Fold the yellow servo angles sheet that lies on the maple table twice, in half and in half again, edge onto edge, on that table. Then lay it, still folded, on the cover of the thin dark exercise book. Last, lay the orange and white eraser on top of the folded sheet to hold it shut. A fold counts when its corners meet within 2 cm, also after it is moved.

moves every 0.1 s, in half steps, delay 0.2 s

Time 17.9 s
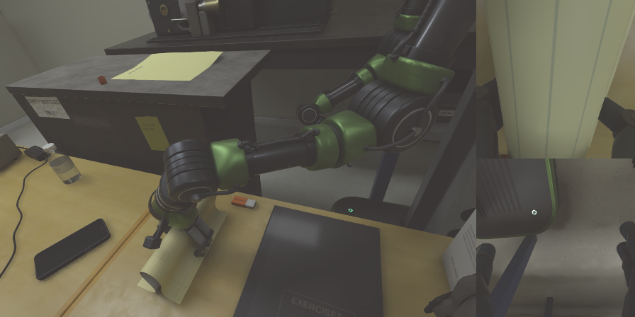C537 R572659439513599503410510543126t500425646i512574647m488574647e623561454 L460611326500600500408500539034t500525644i512474646m488475646e559556344

Lt500499500i500501500m500501500
Lt500495499i500504499m500504499
Lt500491498i500508499m500508499
L503498500t500491498
L503496500t500493498i500506499m500506499
Lt500494499i500506499m500506499
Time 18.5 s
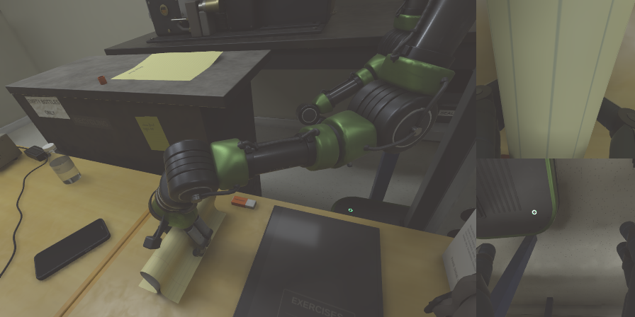C537 R572659439513599503410510543126t500425646i512574647m488574647e623561454 L460612326500600500408500539022t500519643i512480645m488480645e559556344

L501494502t500495499i500505499m500505499
L501492502
L501492502t500497500i500504500m500504500
L500492500t500497500
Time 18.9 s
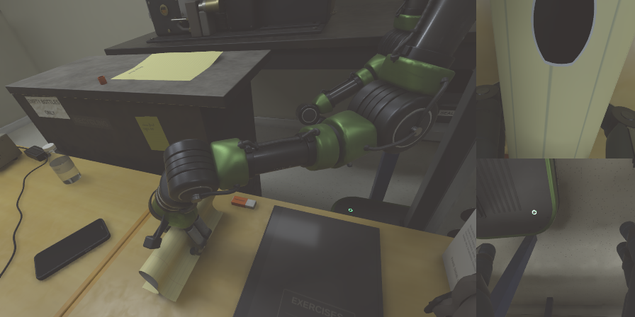C537 R572659439513599503410510543126t500425646i512574647m488574647e623561454 L460611326500600500408500539010t500513642i512485644m488485644e559556344

L502490499i500503500m500503500
L503490500t500497500i500503500m500503500
L503492500t500497500i500503500m500503500
Lt500497500i500503500m500503500
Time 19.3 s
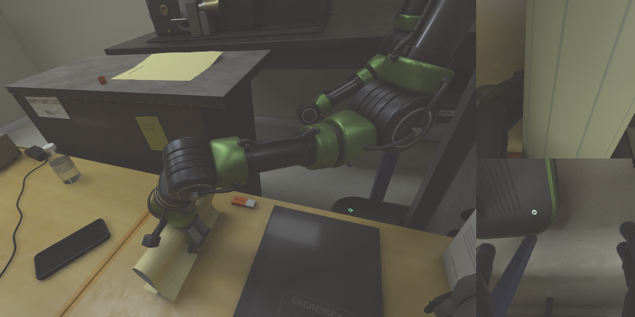C537 R572659439513599503410510543126t500425646i512574647m488574647e623561454 L460610326500600500408500539005t500510642i512488644m488489644e559556344

Li500503499m500503499
Li500502500m500502500
Lt500501501i500500501m500500501
Lt500502501i500499501m500499501
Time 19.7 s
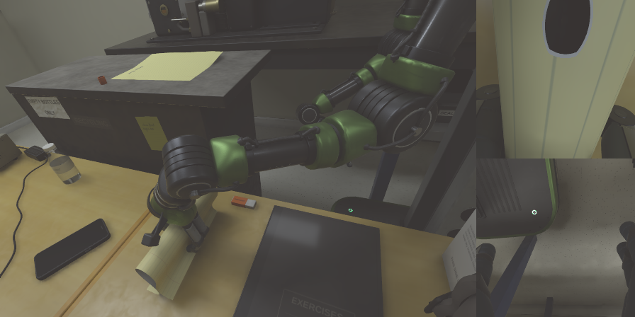C537 R572659439513599503410510543126t500425646i512574647m488574647e623561454 L460609326500600500408500539000t500508642i512491644m488491644e559556344

Lt500503502
L503496500
L503494500m500499501
L503492500
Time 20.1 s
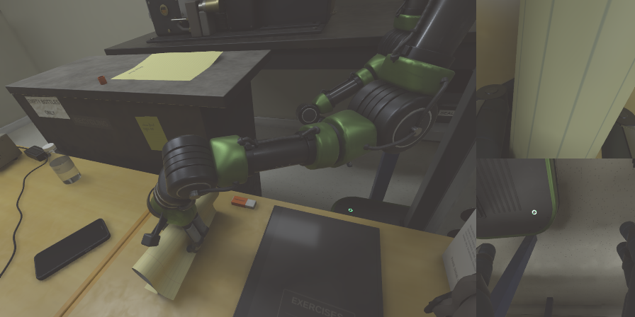C537 R572659439513599503410510543126t500425646i512574647m488574647e623561454 L460609326500600500408500539004t500511644i512490645m488490645e559556344

L501492502
L501490502
L501490502m500501500
L503488500
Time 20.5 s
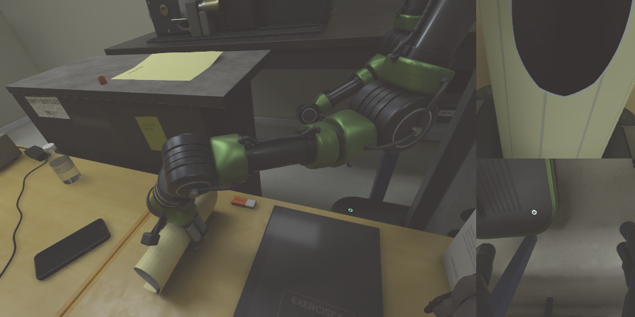C537 R572659439513599503410510543126t500425646i512574647m488574647e623561454 L460609326500600500408500539005t500511644i512490645m488489646e559556344

L503488500
L503486500i500500501
L503486500
L501484502
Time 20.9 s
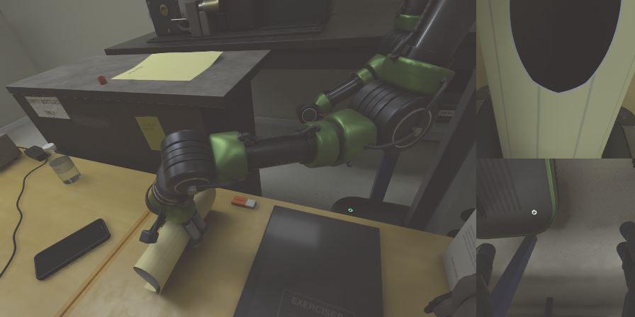C537 R572659439513599503410510543126t500425646i512574647m488574647e623561454 L460607326500600500408500539004t500511644i512490645m488490646e559556344

L501482502t500499500
L501478502
L503476500
L503476500
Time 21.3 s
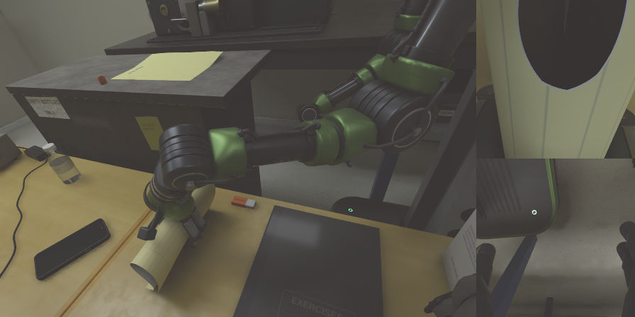C537 R572659439513599503410510543126t500425646i512574647m488574647e623561454 L460604326500600500408500539004t500511644i512490646m488490646e559556344

L503474500i500501500m500501500
L503474500
L501472502
hold
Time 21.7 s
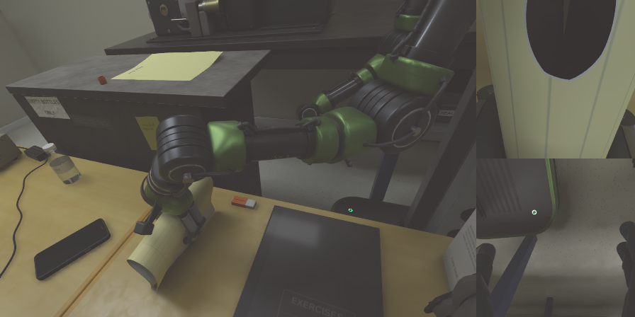C537 R572659439513599503410510543126t500425646i512574647m488574647e623561454 L460600326500600500408500539003t500510644i512490646m488490646e558556344

L503488500t500499500
L503494500
hold
hold
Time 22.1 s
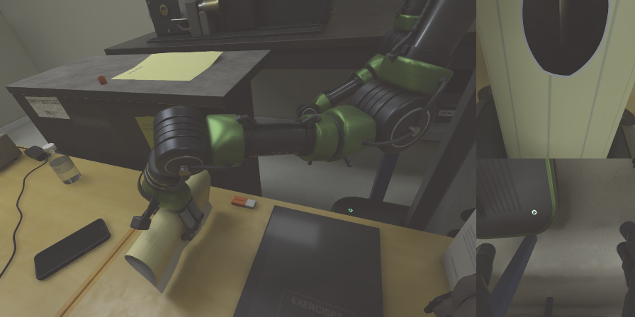C537 R572659439513599503410510543126t500425646i512574647m488574647e623561454 L460598326500600500408500539002t500510644i512490646m488491646e558555344

Lm500501500
L500498500496506498500
L500500497491518494500i500501500
L499500496484530492500
L498500494480538490500
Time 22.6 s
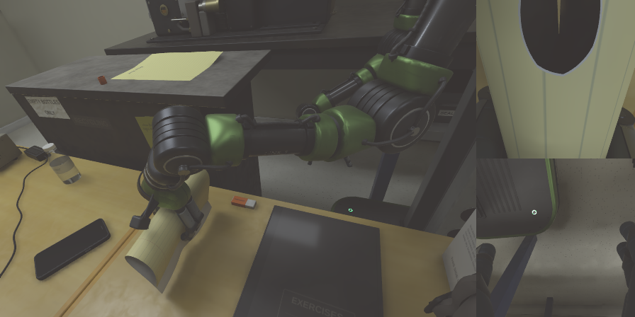C537 R572659439513599503410510543126t500425646i512574647m488574647e623561454 L460598326501600498409502542002t500510644i512491646m488491646e557555344

L497500492479540488500t500499500
L497500492478540487500
L500500493478540487500
L500500493476540488500m500501500
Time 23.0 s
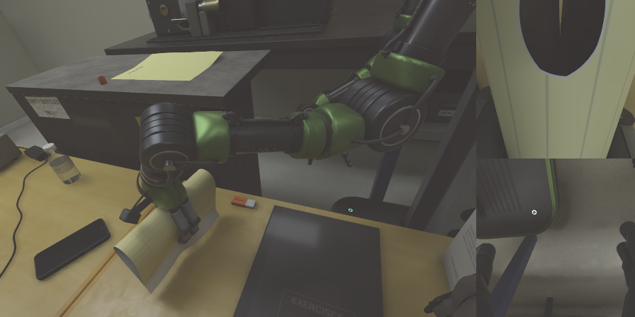C537 R572659439513599503410510543126t500425646i512574647m488574647e623561454 L459599324506599486421513560001t500509644i512491646m488491646e553553343

L500500493478542487500
L498500494478542487500i500501500
L500500493478542487500
L500500493478540487500t500499500
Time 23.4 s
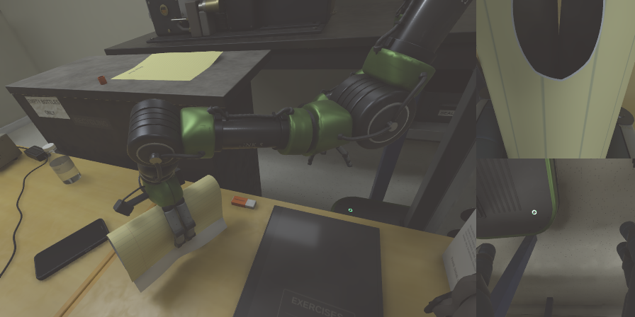C537 R572659439513599503410510543126t500425646i512574647m488574647e623561454 L459599323508595471438527574001t500509644i512491646m488492646e549552344

L498500491477540489500
L498500491477540489500
L500502493478540487500m500501500
L501502494478540487500
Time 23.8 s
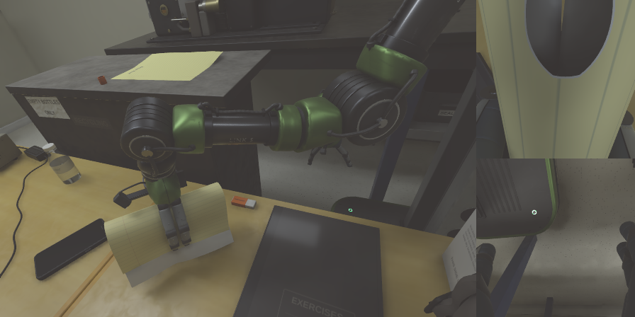C537 R572659439513599503410510543126t500425646i512574647m488574647e623561454 L458600321506590457459541581000t500509645i512491646m488492646e547551345

L501502494478540487500
L501502494478540487500t500499500
L502502496478542487500i500501500
L502504496476542488500
